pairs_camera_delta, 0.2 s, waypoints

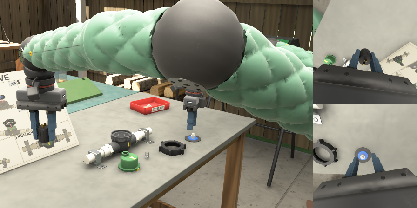R 135 79 1294, -3 95 30, 35 -27 90, 38. L -287 79 868, -3 95 30, -99 -6 10, 30. Camera 511, 3 -95 -30

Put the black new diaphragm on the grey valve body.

R: position x=+6 y=+4 z=-10 rotation rx=-0.3 ry=+0.1 rz=-0.1 | L: position x=+0 y=+0 z=+0 grip=-14
